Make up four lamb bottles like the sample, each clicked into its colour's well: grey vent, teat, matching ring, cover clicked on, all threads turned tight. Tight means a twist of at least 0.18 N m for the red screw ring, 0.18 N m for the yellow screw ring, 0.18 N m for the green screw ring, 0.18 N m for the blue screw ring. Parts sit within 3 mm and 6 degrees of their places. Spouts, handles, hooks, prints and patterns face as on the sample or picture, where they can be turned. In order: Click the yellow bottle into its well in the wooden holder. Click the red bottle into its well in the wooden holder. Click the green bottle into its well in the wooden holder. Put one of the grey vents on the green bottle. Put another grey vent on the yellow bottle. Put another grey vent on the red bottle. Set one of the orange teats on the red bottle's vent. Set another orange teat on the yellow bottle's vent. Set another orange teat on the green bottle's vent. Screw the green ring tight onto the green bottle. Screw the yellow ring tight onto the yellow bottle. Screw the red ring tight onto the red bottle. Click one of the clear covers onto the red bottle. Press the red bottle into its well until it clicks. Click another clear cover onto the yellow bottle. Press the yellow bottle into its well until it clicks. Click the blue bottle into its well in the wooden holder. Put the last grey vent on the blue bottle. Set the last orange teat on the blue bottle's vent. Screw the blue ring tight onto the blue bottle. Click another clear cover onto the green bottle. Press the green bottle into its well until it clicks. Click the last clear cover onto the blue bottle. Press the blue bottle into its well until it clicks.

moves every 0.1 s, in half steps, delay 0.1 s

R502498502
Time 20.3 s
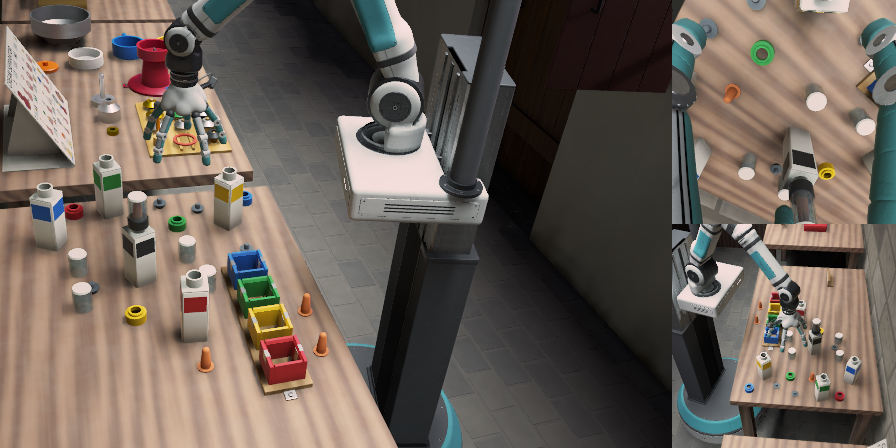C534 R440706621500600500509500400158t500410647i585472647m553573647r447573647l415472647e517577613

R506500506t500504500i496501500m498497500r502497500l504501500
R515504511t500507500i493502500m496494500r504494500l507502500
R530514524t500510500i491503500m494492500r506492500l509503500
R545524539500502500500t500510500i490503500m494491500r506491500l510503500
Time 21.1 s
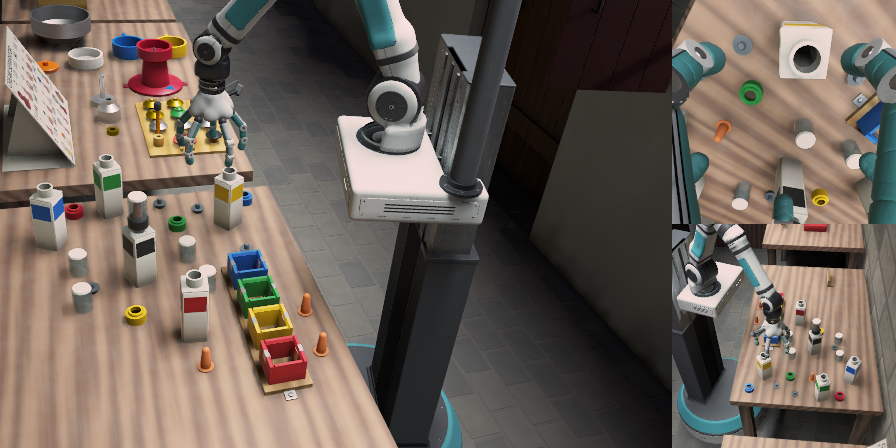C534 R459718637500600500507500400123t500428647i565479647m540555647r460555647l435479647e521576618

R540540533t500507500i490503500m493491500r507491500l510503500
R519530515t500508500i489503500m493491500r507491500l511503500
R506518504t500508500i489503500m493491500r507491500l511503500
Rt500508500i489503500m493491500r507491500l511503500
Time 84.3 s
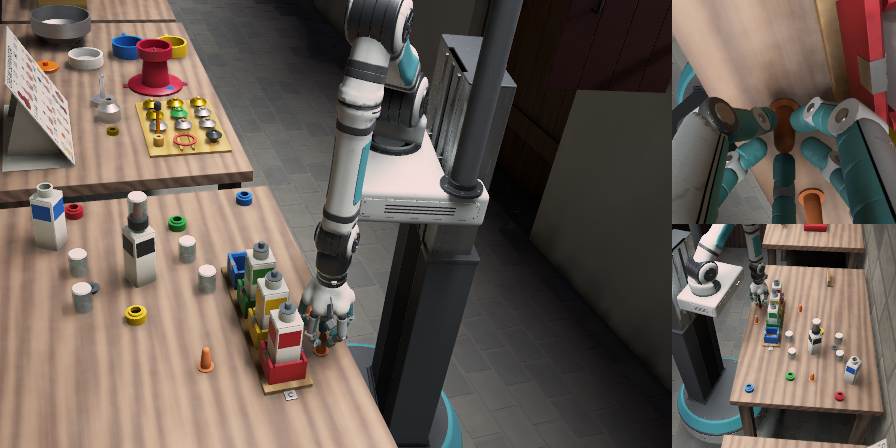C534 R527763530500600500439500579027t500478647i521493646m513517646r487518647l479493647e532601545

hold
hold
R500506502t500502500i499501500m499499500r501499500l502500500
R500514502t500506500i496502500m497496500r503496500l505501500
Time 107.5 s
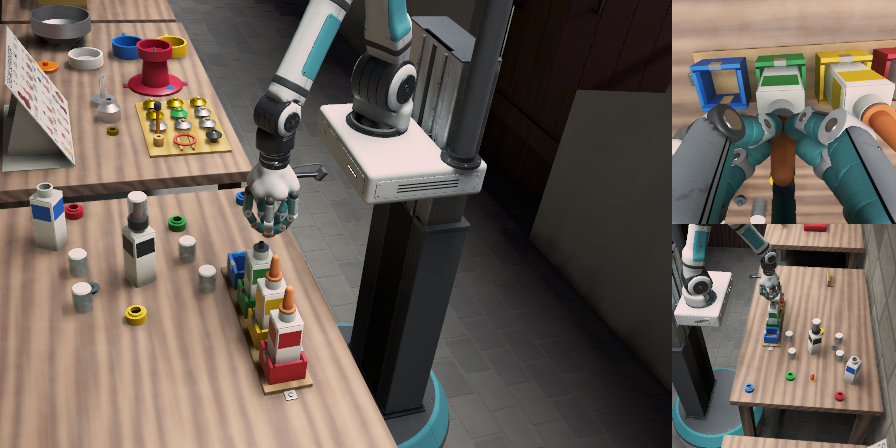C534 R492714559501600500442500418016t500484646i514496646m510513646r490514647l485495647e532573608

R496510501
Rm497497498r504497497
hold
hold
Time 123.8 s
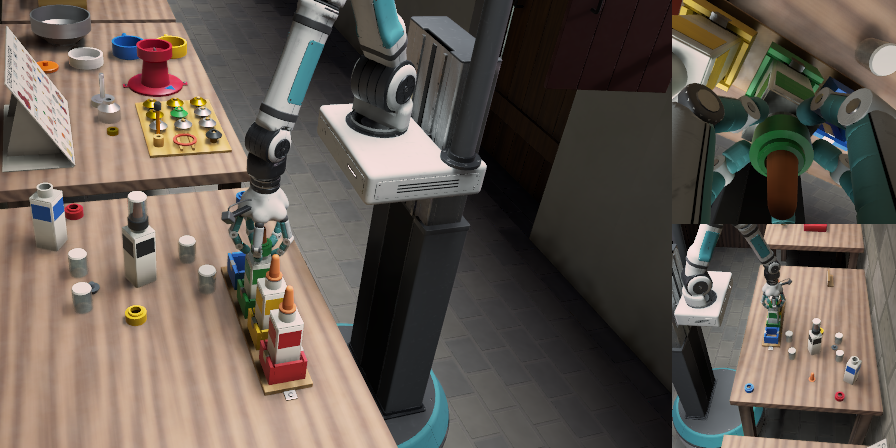C534 R490729559500600500488500599045t500468646i528491646m518524646r481525647l469490646e523578598

R500496500500396500500t500499500i503499500
R502496500500396500500m502502500r500501500
R502498502500396500500t500499500m501502500
R502498502500396500500r499501500
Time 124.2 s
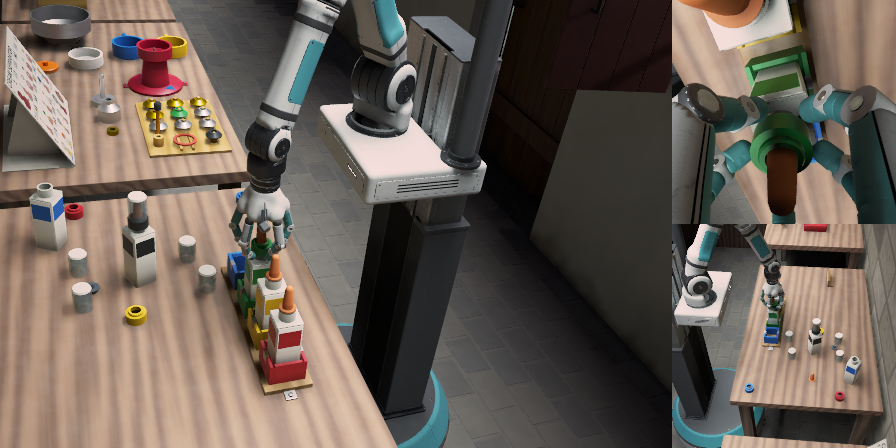C534 R490728559500600500421500561048t500468646i531490646m519526646r481526647l469490646e524578599

R502498502500396500500
R502496502500396500500
R502496502500396500500l499500500
R502496502500398500500
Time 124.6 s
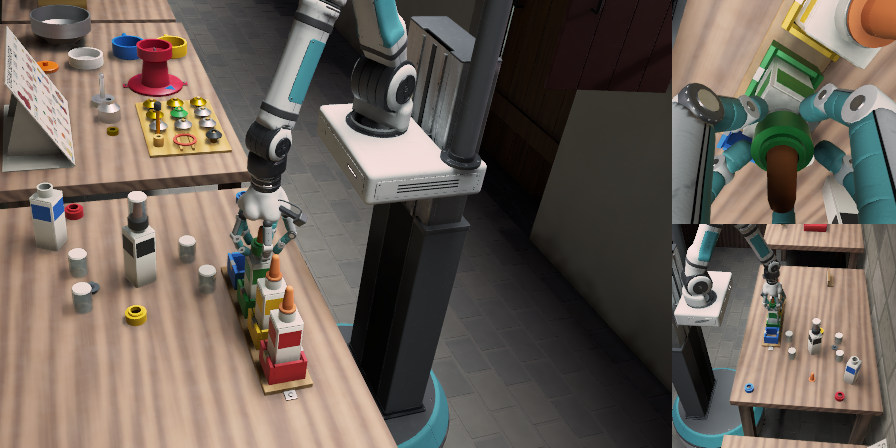C534 R490728558500600500401500486049t500468646i531490646m519527646r480527647l469490646e524578599

R502498502500398500500
R502498502500396500500
R502498502500396500500
R502496502500396500500
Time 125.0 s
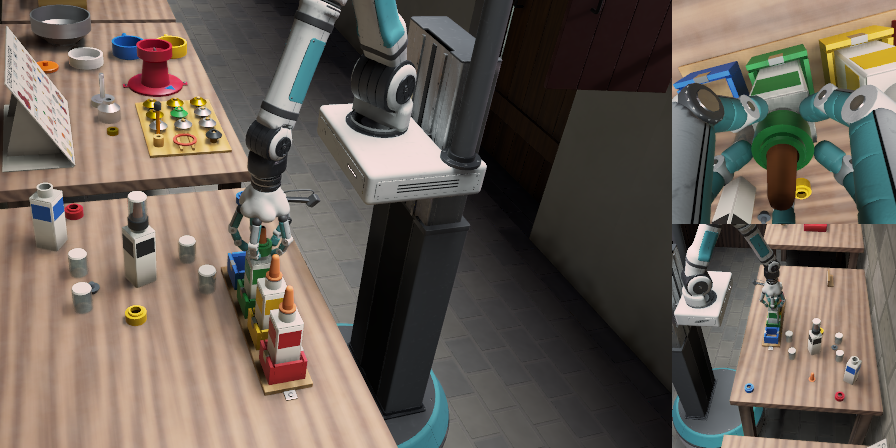C534 R490728558500600500440500420049t500468646i531490646m519527646r480527647l468490647e524577599

R502496502500396500500
R502496502500396500500
R501498504500396500500
R501498504500396500500
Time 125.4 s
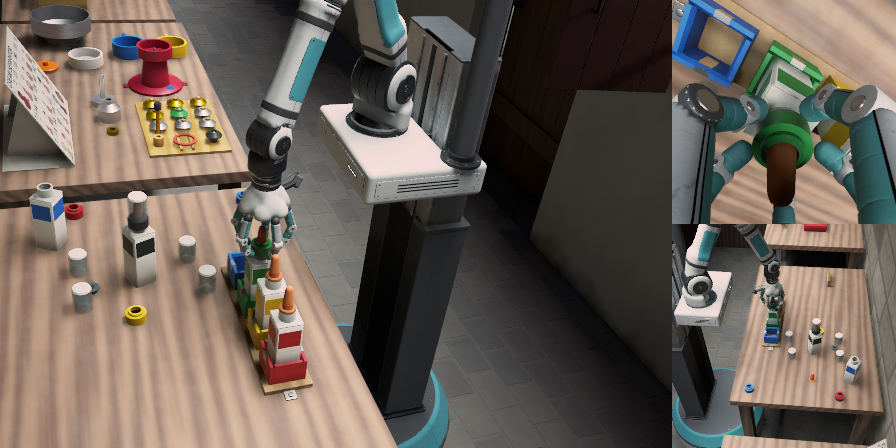C534 R490727559500600500514500401049t500468646i531490646m519527646r480527647l468490647e524577599

R500496502500396500500
R500496502500396500500
R500496502500396502500
R501498504500396502500
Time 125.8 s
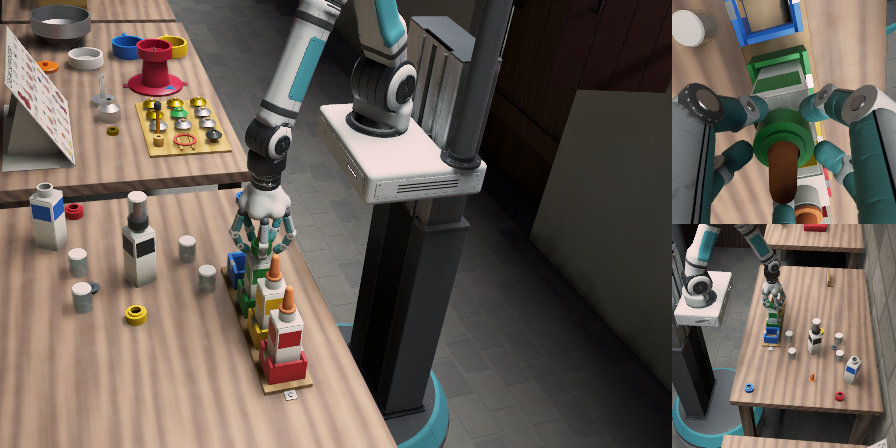C534 R490727559500600500586500449049t500468646i531490646m519527646r480527647l468490647e525577600

R502498502500396500500
R500496502500396500500
R500496502500396500500
R501496504500406500500
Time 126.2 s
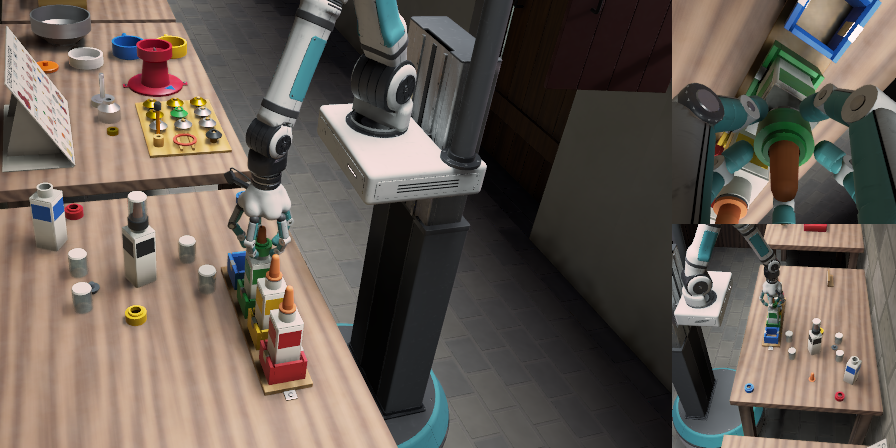C534 R490726559500600500597500524049t500468646i531490646m519527646r480527647l468490647e525577600

R502496502500420500500
R500498502498448500500
R500498502498478500500
hold
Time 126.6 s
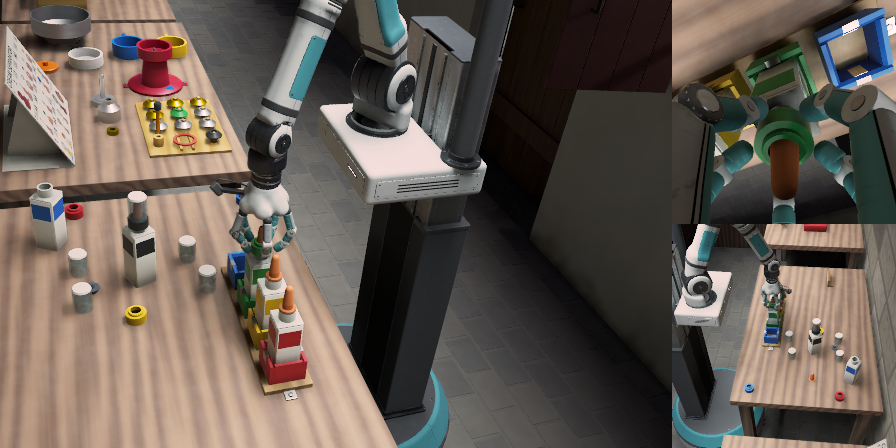C534 R490726559500600500584500554049t500468646i531490646m519527646r480527647l468490647e525577600

hold
R502500502500500500500i501500500
R502500502500494500500t500504500i498501500m498498500r502497500l503501500
R500500502500488500500t500505500i497502500m498497500r503496500l505501500
R500500502500494500500t500505500r503496500
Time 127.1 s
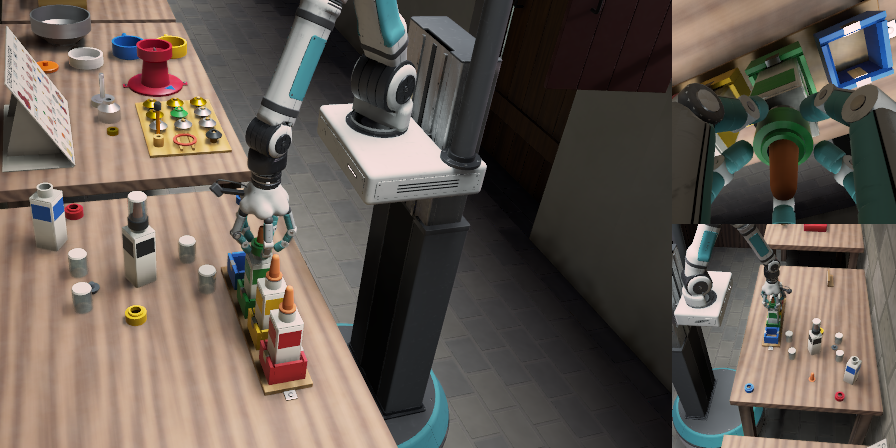C534 R490726559500600500582500558045t500470647i530490646m518525646r482525647l470490647e525577600

R502500502500506500500t500505500i496501500m498497500r503496500l505502500
R502500502500530500500t500499500m498497501r501500500l505502500
R502500502500554500500t500499500i496501501m498497501l502501500
R501502504500580500500t500504498i498501499m498498498r502496498l504501498
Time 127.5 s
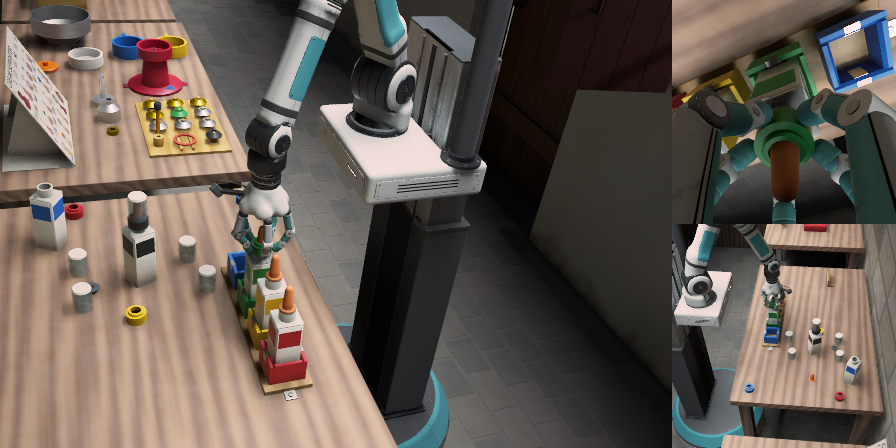C534 R490726559500600500592500539042t500471647i527491647m517523647r483524647l473492647e525577600

R501502504500596500500t500510496i490504495m493491494r507489494l512504494
R502502502500604500500t500516493i483506490m489485490r512483490l519506490
R502504502500606500500t500516493i481507490m487483490r513481489l522507489
R502502502500606500500
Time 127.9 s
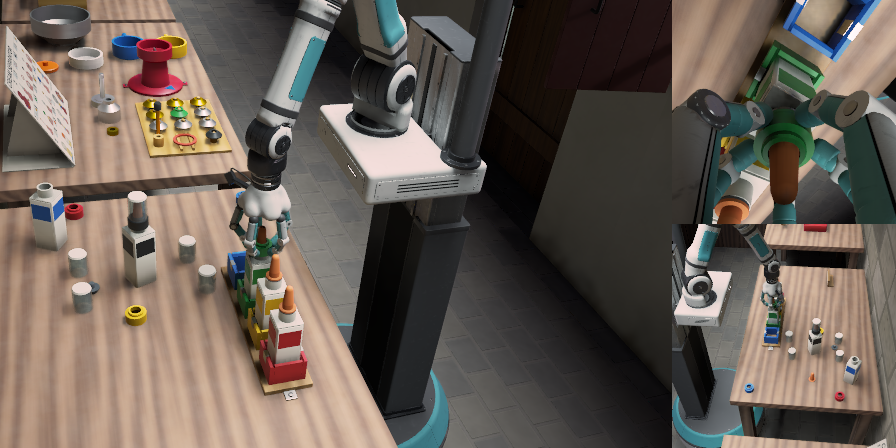C534 R490727559500600500597500474038t500474646i525491645m517522646r484522646l474492646e524577599

R502502502500604500500i482506491
R502502502500604500500l520506490
R502502502500606500500
R502502502500606500500
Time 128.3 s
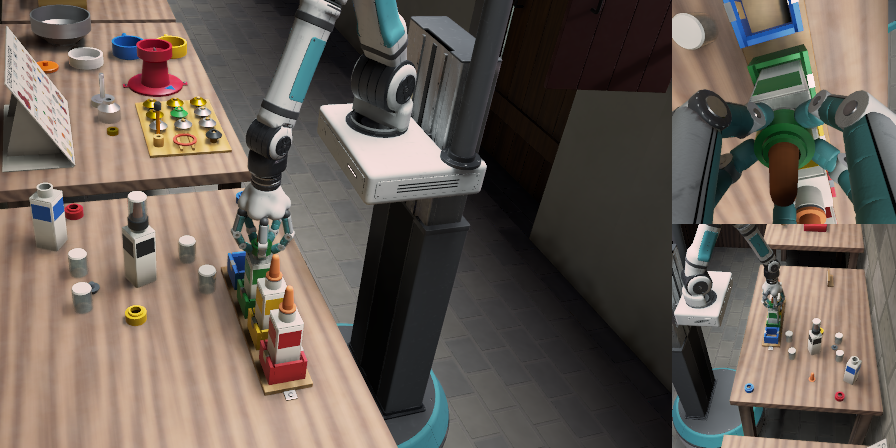C534 R490727559499600500540500408038t500474646i525491645m517522646r485522646l475492646e524577599

R502502500500604498500
R502502500498604498500
R502502502498606500500
R502502502500606500500
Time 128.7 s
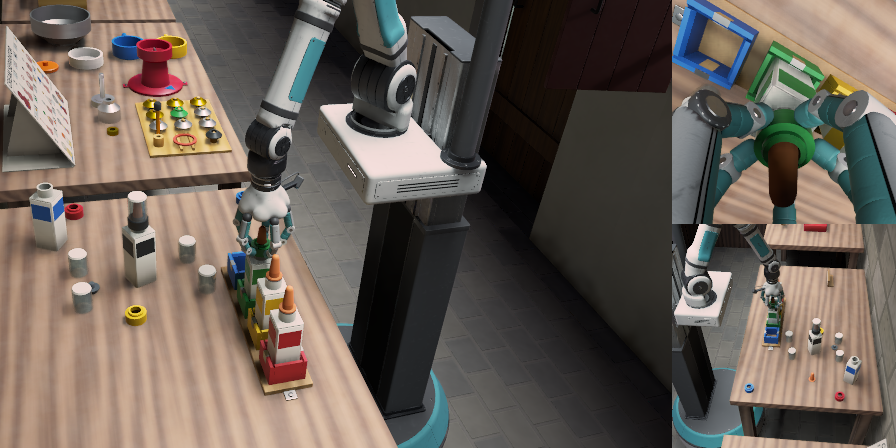C534 R490727559500600500471500404038t500474646i525491645m516522646r485522646l475492646e524577599

R502502500500606500500
R500502502500606500500
R500502502500604500500
R500502502500604500500
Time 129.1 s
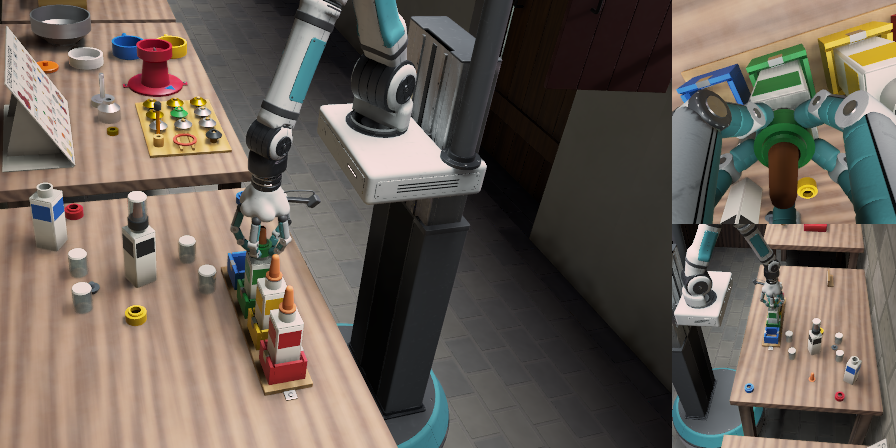C534 R490727559500600500411500454038t500474646i525491645m517522646r485522646l475492646e524577599

R500502502498606500500
R500502502498606500500t500516493i482507491m488484491r513483490
R500502502500604500500
R500502502500604500500
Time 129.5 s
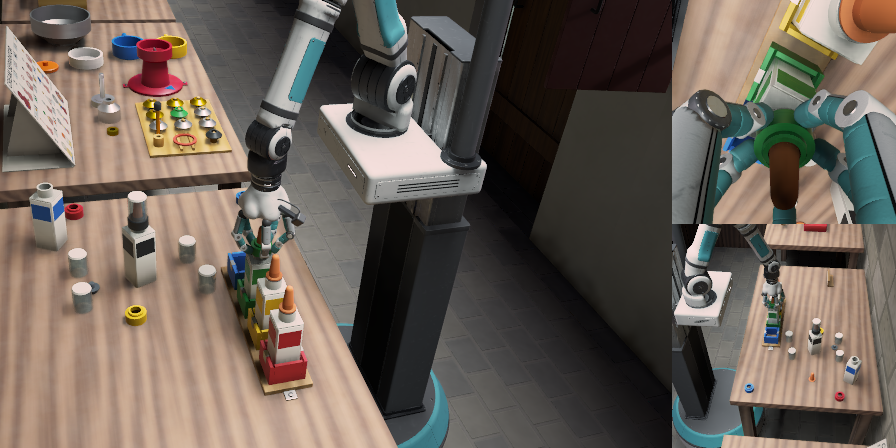C534 R490727559500600500405500531038t500474646i525491645m517522646r485522646l475492646e524578599

R500502502500606500500
R499502504500606500500
R499502504500606500500
R501502504500604500500
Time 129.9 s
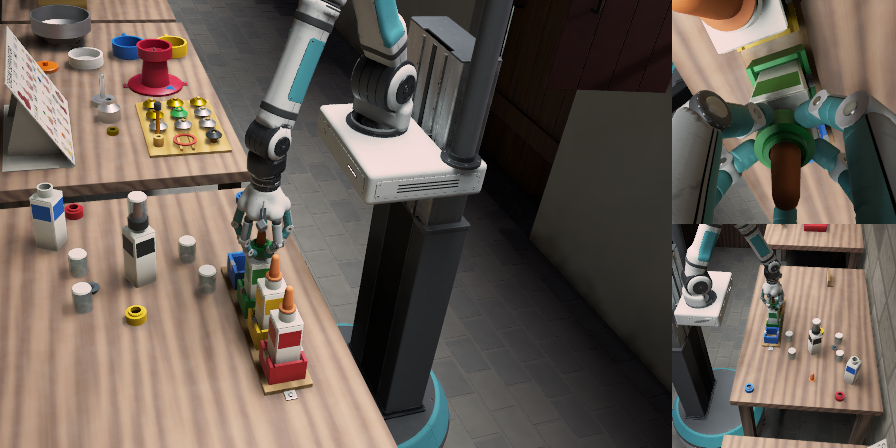C534 R490727559500600500456500590038t500474646i525491645m517522646r485523646l475493646e524578599

R501502504500604500500
R499502504500596500500
R499502504500582500500t500516492i483508491r513482489l520504490
R502502502502554500500
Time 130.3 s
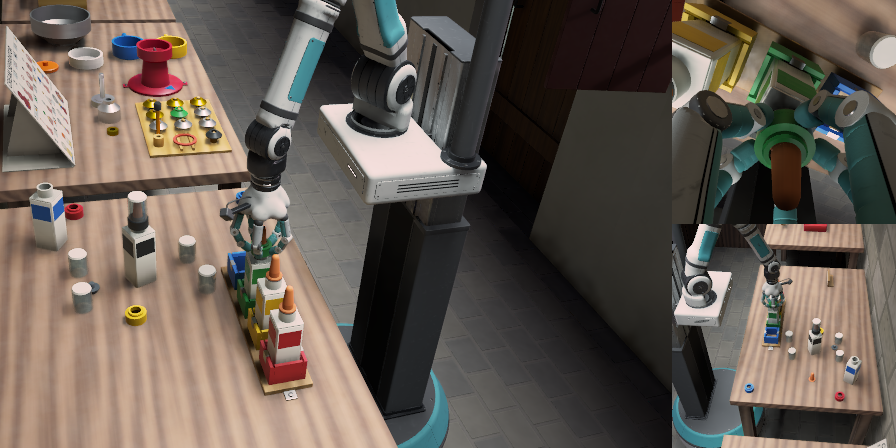C534 R490728559500600499529500596038t500474646i525491645m517522646r485523646l475493646e524577599

R502502502502522500500
hold
R501502504500500500500
Rt500515493i483507492m488485491r512482490l519505491
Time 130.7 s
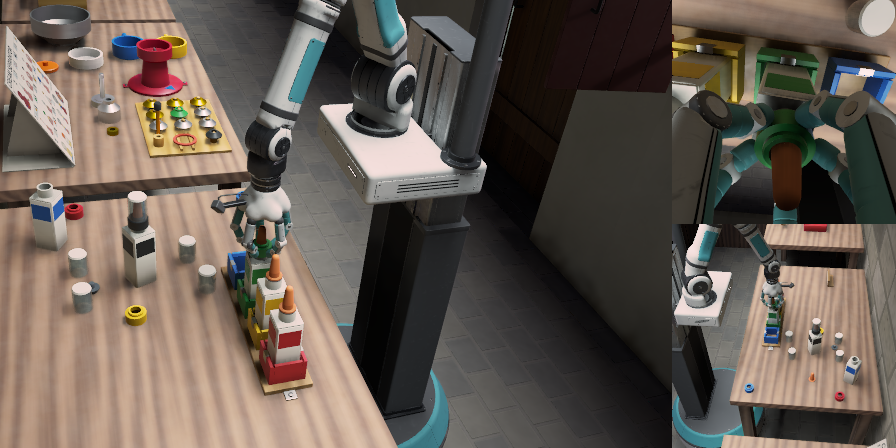C534 R490728559500600500545500589038t500474646i526492645m517522646r485523646l475492646e524578599

R501502504500500500500t500507497i492504496m494492496r506491496l509502496
R501504504500502500500t500499500i499500500m500499500r501500500l501500500
R501504504500502500500i501500500m501500500r500501500l499500500
R501506504m500501500r500501500
R502506502500498500500t500500499i501500500m500501500r500501500
